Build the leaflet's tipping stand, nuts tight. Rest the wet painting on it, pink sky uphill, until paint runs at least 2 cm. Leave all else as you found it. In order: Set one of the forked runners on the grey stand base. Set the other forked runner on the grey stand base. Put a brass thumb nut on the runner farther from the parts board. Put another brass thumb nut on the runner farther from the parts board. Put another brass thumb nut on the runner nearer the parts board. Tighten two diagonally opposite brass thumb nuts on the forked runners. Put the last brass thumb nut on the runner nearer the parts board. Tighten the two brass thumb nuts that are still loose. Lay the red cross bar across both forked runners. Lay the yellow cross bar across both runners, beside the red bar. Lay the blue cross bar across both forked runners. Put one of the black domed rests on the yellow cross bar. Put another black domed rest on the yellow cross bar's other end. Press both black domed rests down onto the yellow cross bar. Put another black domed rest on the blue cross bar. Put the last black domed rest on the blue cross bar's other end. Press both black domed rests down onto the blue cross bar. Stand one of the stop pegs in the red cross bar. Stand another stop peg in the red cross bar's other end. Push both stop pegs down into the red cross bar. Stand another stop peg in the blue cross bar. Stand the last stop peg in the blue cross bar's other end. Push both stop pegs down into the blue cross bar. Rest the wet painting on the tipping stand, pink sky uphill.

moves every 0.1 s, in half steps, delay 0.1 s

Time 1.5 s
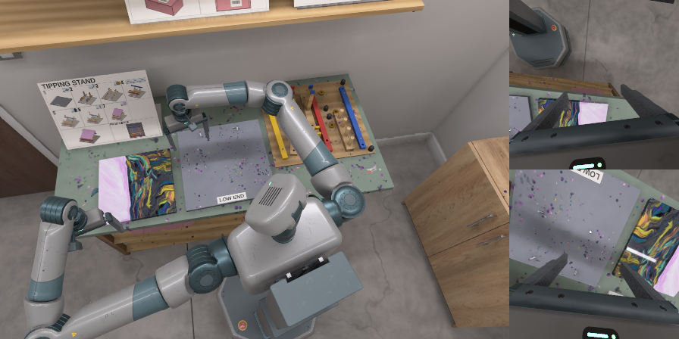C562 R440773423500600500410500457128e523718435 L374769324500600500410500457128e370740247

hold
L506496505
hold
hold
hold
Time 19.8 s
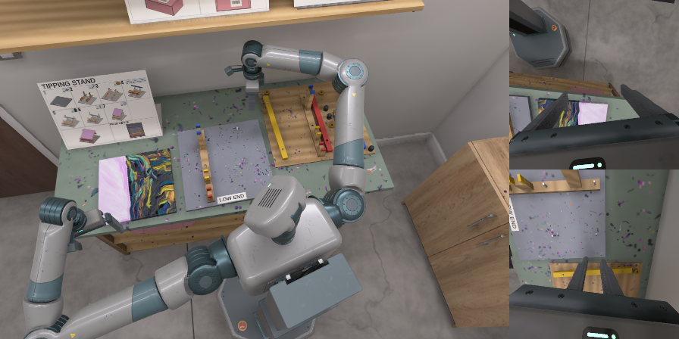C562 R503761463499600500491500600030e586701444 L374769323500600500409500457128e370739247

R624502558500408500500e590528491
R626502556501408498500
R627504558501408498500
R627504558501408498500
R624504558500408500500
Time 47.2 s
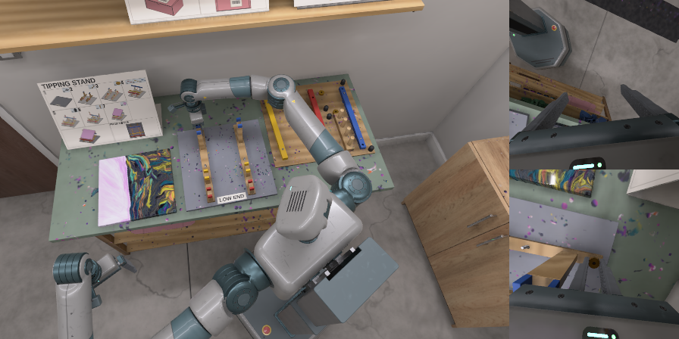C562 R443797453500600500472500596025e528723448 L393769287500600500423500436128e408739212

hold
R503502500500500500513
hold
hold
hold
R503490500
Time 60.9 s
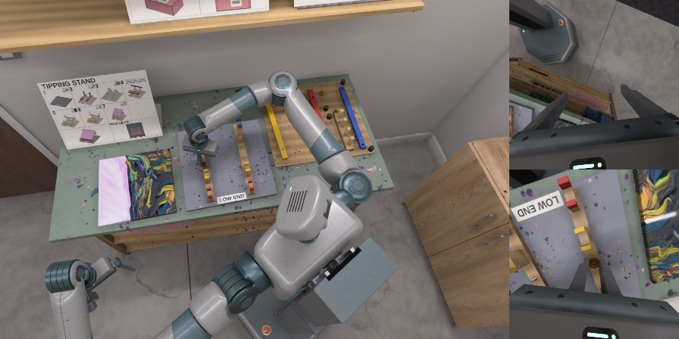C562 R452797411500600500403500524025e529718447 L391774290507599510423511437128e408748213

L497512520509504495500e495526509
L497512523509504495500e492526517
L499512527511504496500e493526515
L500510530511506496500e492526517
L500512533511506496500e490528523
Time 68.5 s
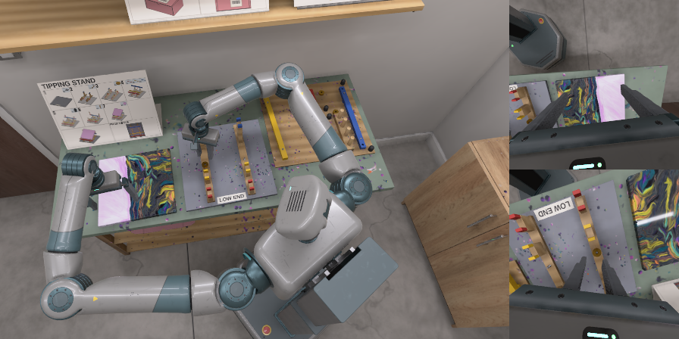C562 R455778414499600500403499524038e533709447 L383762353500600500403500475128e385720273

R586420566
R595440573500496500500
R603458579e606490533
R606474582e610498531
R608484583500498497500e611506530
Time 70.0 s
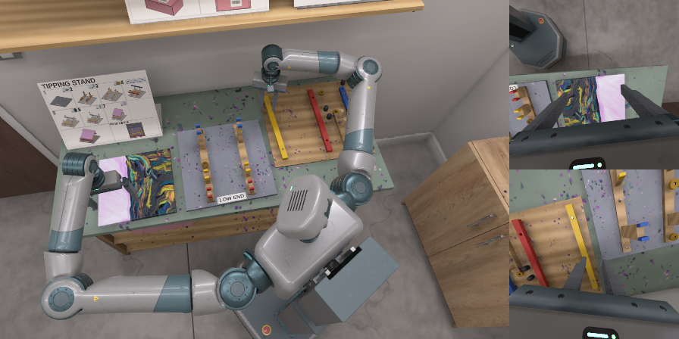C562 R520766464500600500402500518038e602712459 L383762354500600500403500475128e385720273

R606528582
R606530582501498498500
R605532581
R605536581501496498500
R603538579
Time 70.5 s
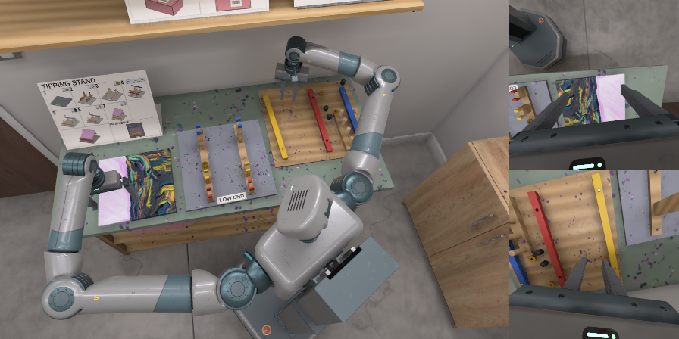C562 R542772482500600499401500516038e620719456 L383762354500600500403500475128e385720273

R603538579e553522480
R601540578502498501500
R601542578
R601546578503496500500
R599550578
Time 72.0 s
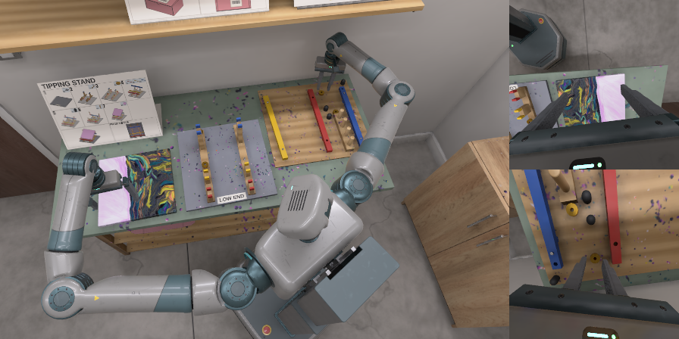C562 R587796518500600500401500512038e638731449 L383762354500600500403500475128e385720273

hold
R500496497
R498496496
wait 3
R500504497
R498512496
R498524496
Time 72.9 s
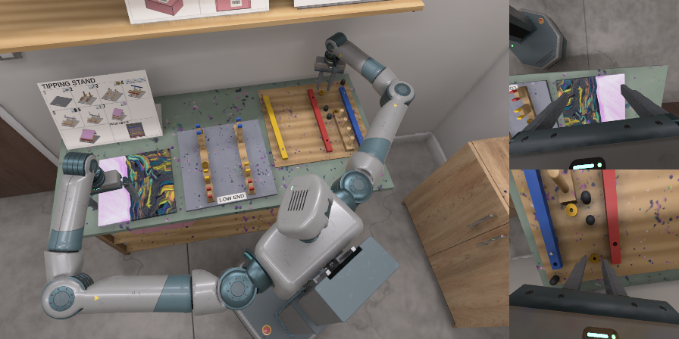C562 R587796518500600500401500512038e638731449 L383762354500600500403500475128e385720273

R500534497
R500532497
R500526497e497502500
Re497496500
hold
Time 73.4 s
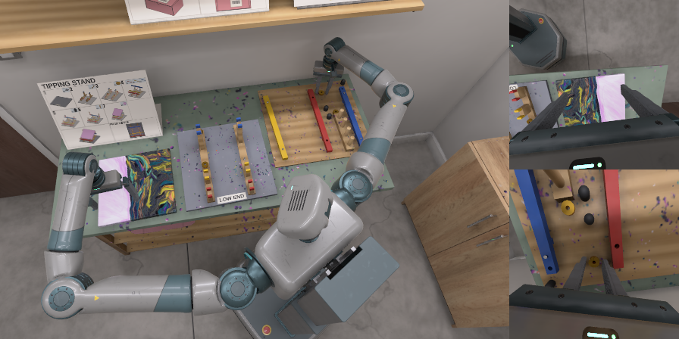C562 R587802517500600500401500512038e638733449 L383762354500600500403500475128e385720273

hold
hold
hold
R501498498500498500462
hold
hold
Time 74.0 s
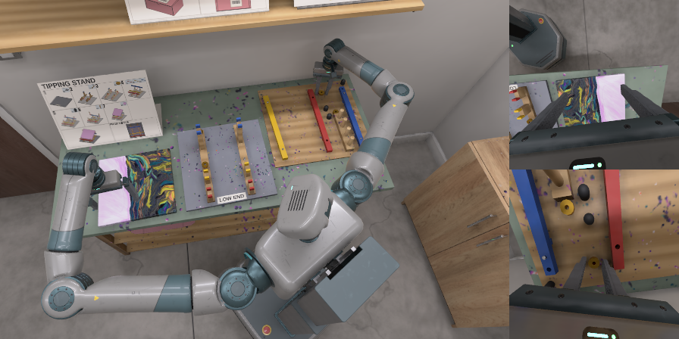C562 R587803517500600500401500511027e638732449 L383762354500600500403500475128e385720273

R500498497
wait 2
R500486497
R500472497 L500498500
R500454497 L505494506502494501500
R500442497 L512488517502486501500e503480520
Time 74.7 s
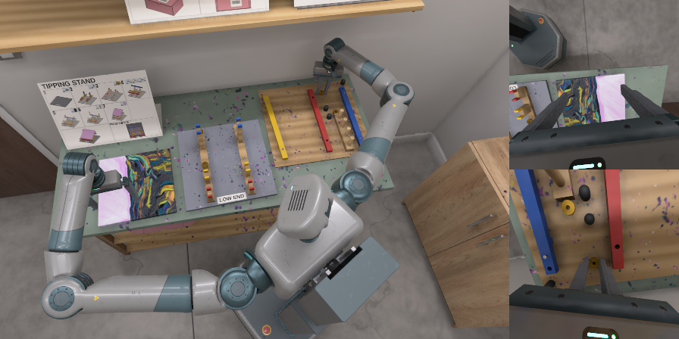C562 R587801517500600500401500511025e638732449 L383762354500600500403500475128e385720273

R499442494 L527482541500470500500e505464539
R491450488500496500500 L541480565500454500500e506462565
R474464472500486500500 L556480588500440500500e507466589
R454474452500474500500 L563484602500432500460e512466603
R434482429500460500500 L567488610502428501460
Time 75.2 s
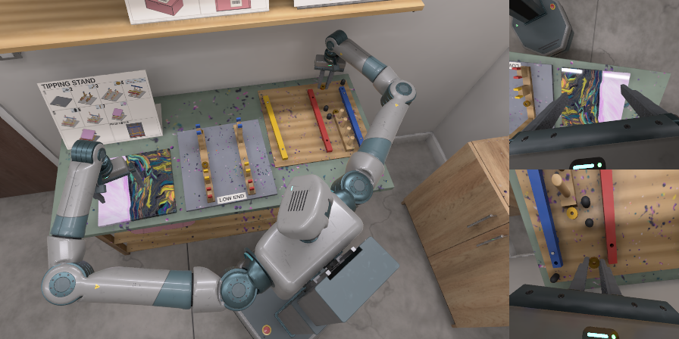C562 R585791516500600500400500508025e638730449 L390758364500600500412500452128e386714282

R419484412500452500500 L569492611502424501460
R410488403500448500500 L570494609502424501460
R406490400499448502500 L569496611503424500460
R404492398497446500500e471488515 L569496611503424500479e539476613
R404494398497446500500e463486519 L569498611500424500500e548476615
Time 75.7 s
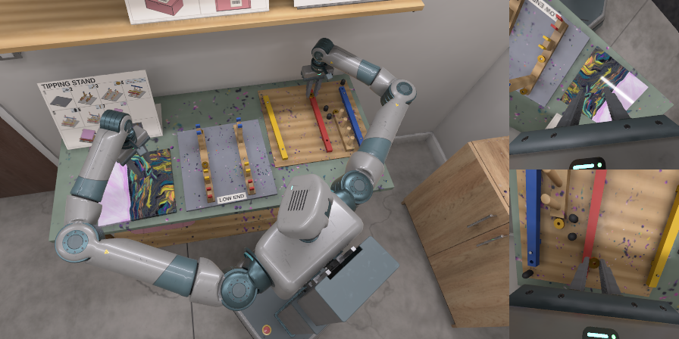C562 R568788499500600501403501475025e637729449 L404757388500600499451499413048e391708306

R404494398497446500500e456484521 L569498611502424501500e553476614
R404494398499446502500 L569498611502424501500e559482614
R404494398499446502500 L569500611502424501500e565486613
R404494398499446502500 L569500611503424500500e570490612
R406496400497446500500 L569502611503424500500e579492611
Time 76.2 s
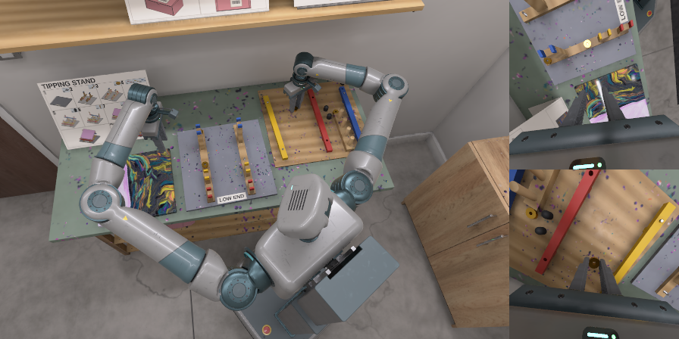C562 R548788478500600501421500439025e629726453 L419757413500600499505499400038e403702331

R406496400497446500500 L569504611502424501500
R404498398499446502500 L569506611502424501500
R406498400500446500500 L568514608502424501500
R406498400500446500500e393486524 L563530602502428501500
R406496400500446500500e389484520 L558548592503436502500
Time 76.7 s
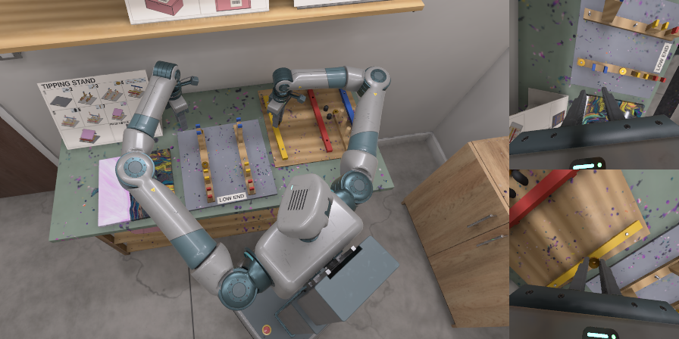C562 R527788457500600500451500413025e612723459 L434758437500600498558498419038e422702354

R404498398499446502500e385484515 L544574571503450502500
R404498398499446502500e379488510 L531594549502464501500
R404500398499446502500e375492505 L516600525503480500500
R406500400499446502500e374494499 L507596510
R411500406499450502500 L502588501
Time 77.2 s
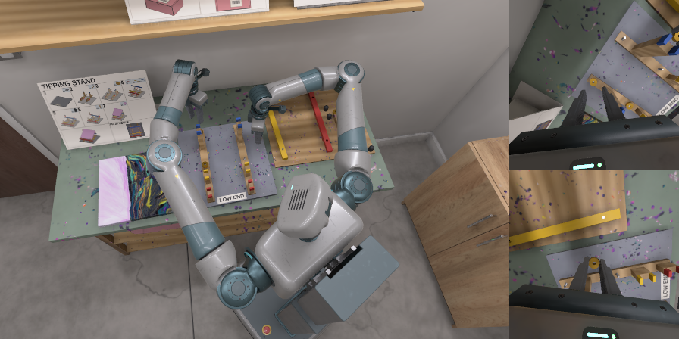C562 R507788436500600500490500401025e587719462 L443774452500600499583499444038e435711368

R422500415499454502500 L500582497
R442502435500466500500 L502566497
R459504455500476500500 L501548496
R478502476 L502526497
hold
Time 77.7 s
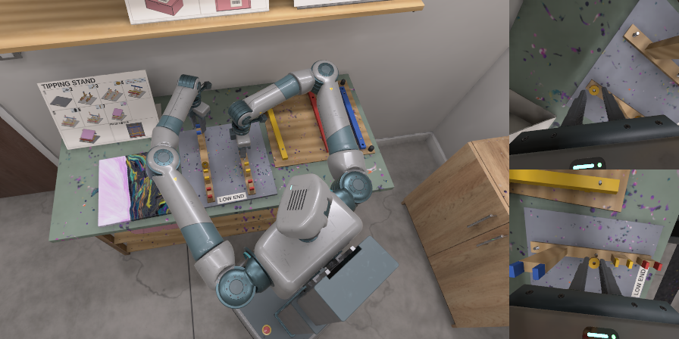C562 R491788420500600500520500402025e565719461 L443791453500600499583499445038e432720368

hold
hold
R500498497
hold
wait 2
L496498495
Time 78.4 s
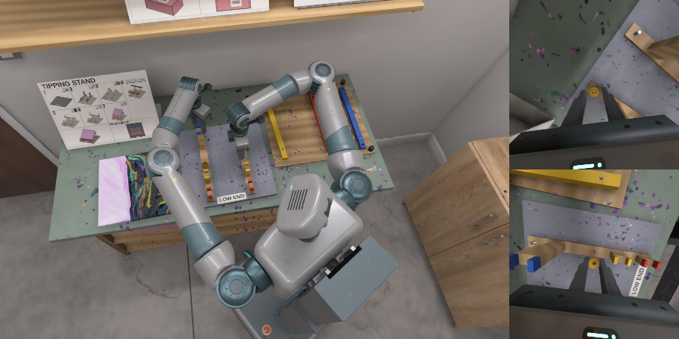C562 R490789419500600500522500403025e564719460 L444792453500600500583500445038e432721368

hold
L496498495
hold
hold
R508504499 L501504496
R517510501 L501510496e505504504
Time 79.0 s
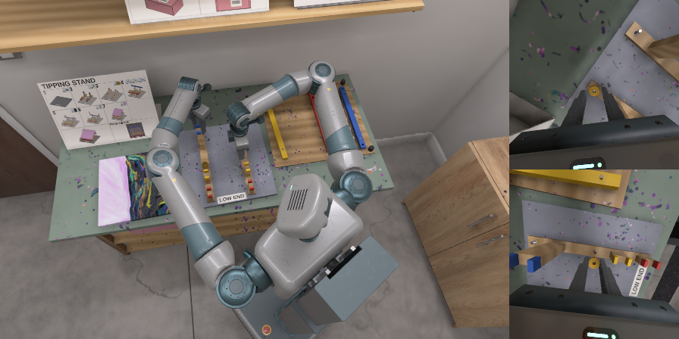C562 R490789419500600500522500403025e564719460 L443792453500600500583500445038e432721368

R523518503 L499514494
R523520503 L500514497
R516520499 L500514497
R507516498 L500514497
R501510498
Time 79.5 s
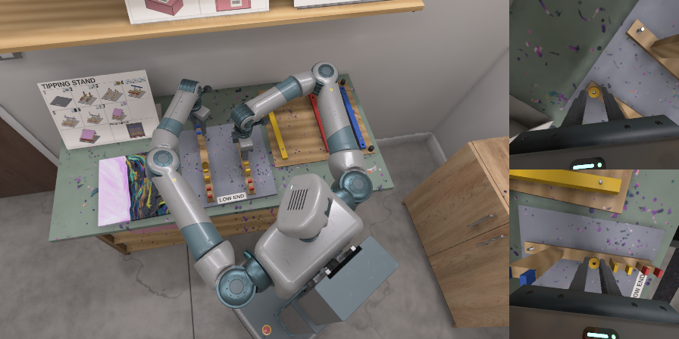C562 R494792420500600500522500403025e567722461 L443795452500600500583500445038e431722368

R500504497
R500502497 L501500496
R501500496
R502500497
hold
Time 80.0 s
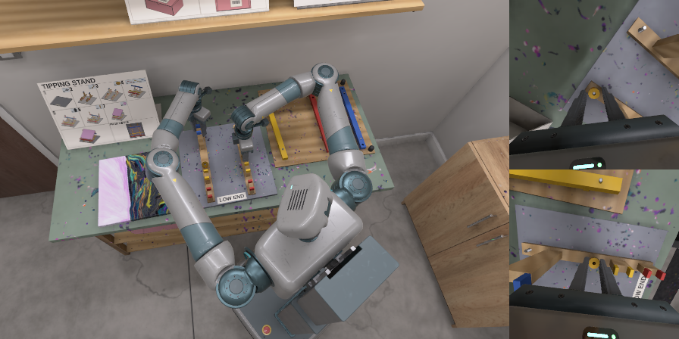C562 R494794420500600500522500403025e567723462 L443797452500600500583500445038e431723368

R500500500
hold
R500504500
R500508497
R500512497
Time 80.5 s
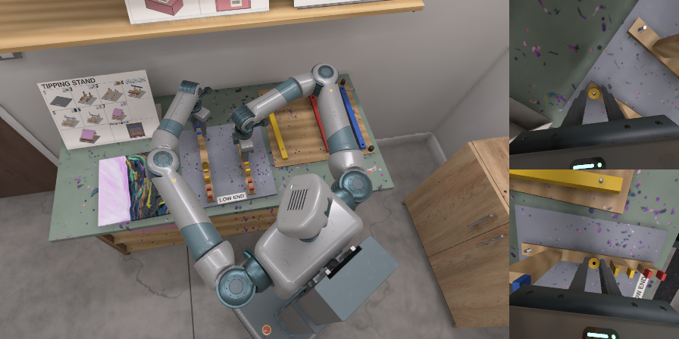C562 R494795420500600500522500403025e568723462 L443797452500600500583500445038e431723368

R500512497
hold
hold
hold
L500498497
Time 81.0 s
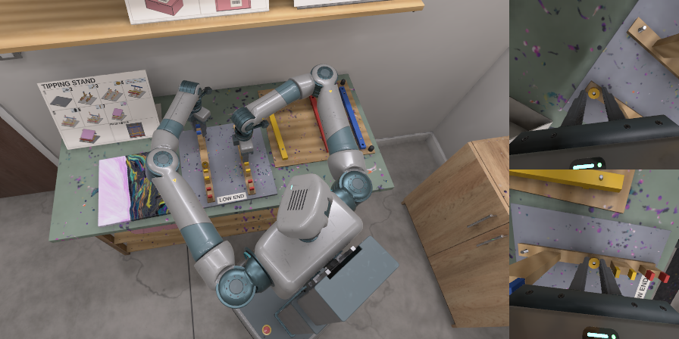C562 R494797420500600500522499403025e567724462 L443797452500600500583500445038e431723368

L500498497502500501462
hold
hold
L500498497500500500500
R500500497500506500500e500496500 L500498497500506500500
R500500497500546500500e498492499 L500498497500546500500
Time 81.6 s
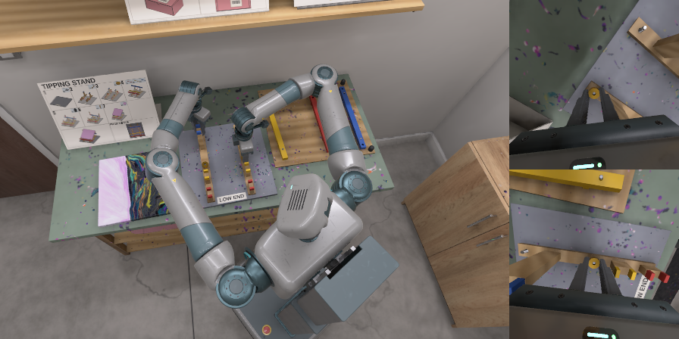C562 R494797420500600499522499402025e567724462 L443797452500600500583500445025e431723368

R500500497500590500500 L500498497500590500500
R500500497500622500500 L500498497500622500500
R500500497500634500500e498492499 L500498497500636500500e503514502
R500500497501638498500 L500498497500640500500
R500500497501638498500 L501498496500640500500
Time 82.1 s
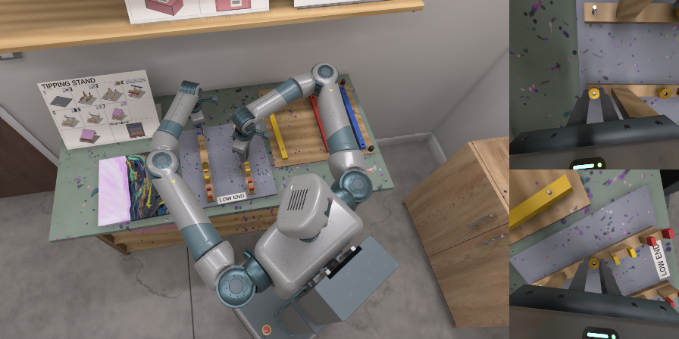C562 R494797420500600500452499412025e568723462 L443797452500600500526500403025e431724368

R500498497501638498500e498490499 L501498496500640500500e502510504
R500498497500640500500 L501496496500640500500
R500498497500640500500e495488496 L501496496500642500500
R500498497501640498500 L501496496500642500500
R500498497501638498500 L501496496500642500500e505506504
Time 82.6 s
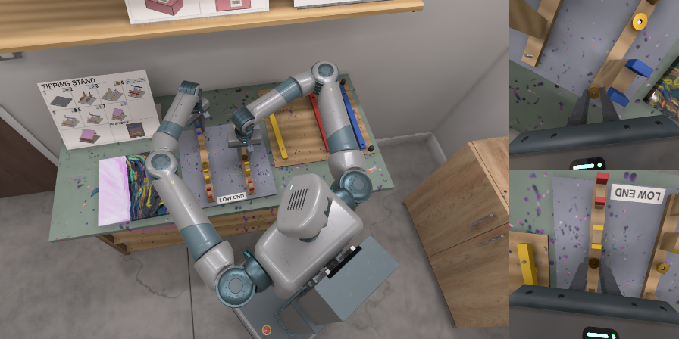C562 R494797420500600500400500496025e567720461 L443797453500600500429500429025e430726368

R500498497500640500500 L501496496500640500500
R500498497500640500500e495486496 L501496496500640500500
R501498498500640500500 L501496496500640500500
R501498498500638500500 L501496496500640500500
R501498498500638500500e495486496 L501496496500640500500e508508503
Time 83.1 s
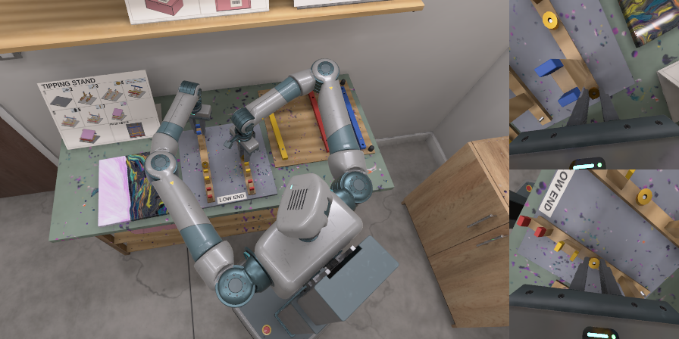C562 R494797420500600500445500584025e567717461 L443797453500600500403500525025e430727368

R501498498500640497500 L499496494500642500500
R501498498500640497500 L499496494500642500500
R501498498498640499500e495486496 L499496494500642500500e509508505
R501498498500640500500 L498496496500640500500
R501498498500640500500 L498496496500640500500
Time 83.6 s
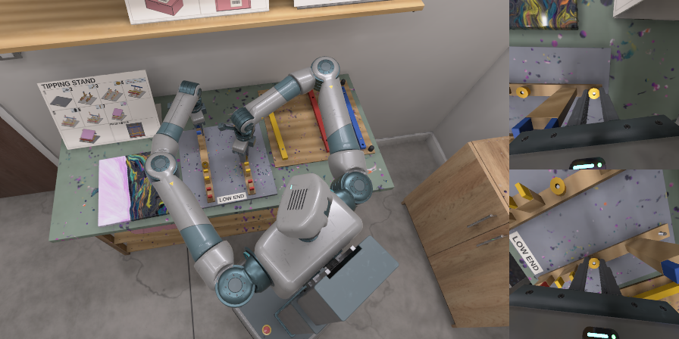C562 R494797420500600500543500590025e567714460 L443797452500600500473500596025e430729368

R501496498501638498500 L498496496500640500500e508504506
R501496498501638498500e494484495 L498496496500640500500
R501496498500640500500 L498496496500640500500
R501496498500640500500e495482494 L500496497500640500500
R501496498500640500500 L500496497500642500500
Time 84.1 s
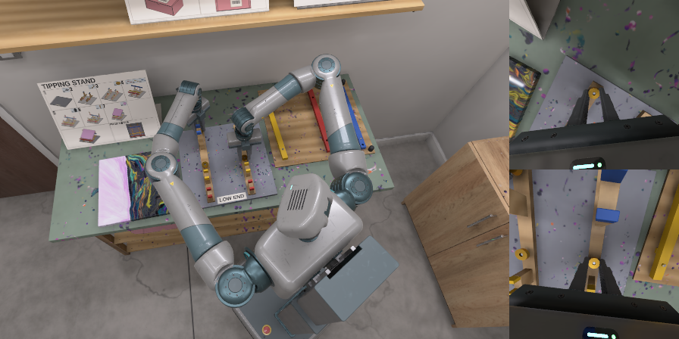C562 R494797420500600500600500509025e567710459 L443797452500600499569500572025e430729368

R501496498501638498500 L500496497500640500500
R501496498500606500500e495484494 L500496497500608500500
R500496497500562500500 L500496497500562500500
hold
hold
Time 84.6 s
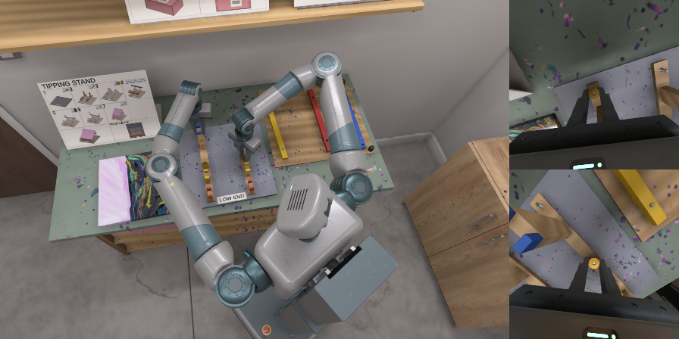C562 R494797420500600500578500437025e566706458 L443797452500600499600500502025e430731368

hold
hold
R500496497500500500510 L500496497500500500510
hold
hold
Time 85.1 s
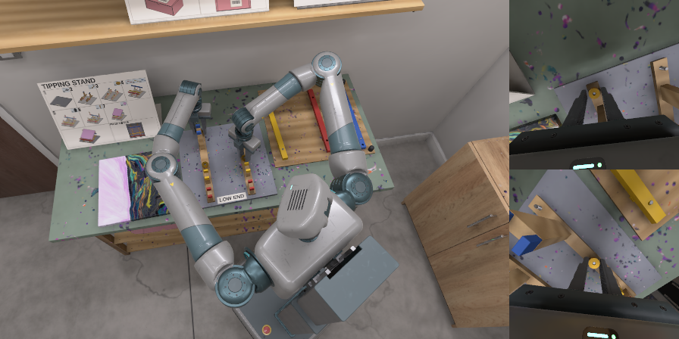C562 R494797420500600500577500436035e566706458 L443797452500600499600500501035e430731368

hold
R501498498500486500500 L501498496501486498500
R501498498500444500500 L501498496503444500500e500494503
R500498497500402500500 L500498497502402501500
R500500497501372498500 L500498497500372500500
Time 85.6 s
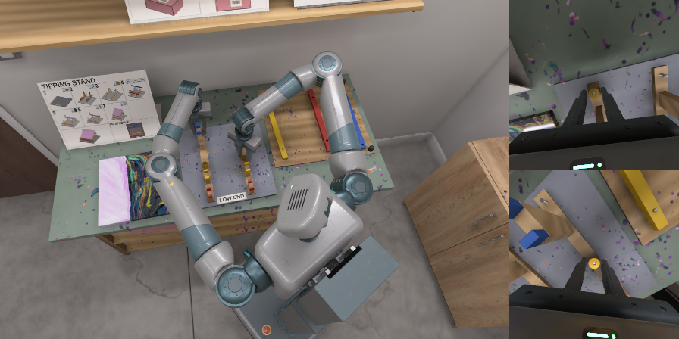C562 R494797420500600500587500451035e567707458 L443797452500600500598500519035e430731368

R500500497500362500500e498520506 L501498496500362500500
R500498497500358500500 L501498496500358500500
R500498497500358500500 L501498496500358500500e505500504
R501498496502358501500 L501498496500358500500
R501498498502358501500 L500498497500358500500e508494506
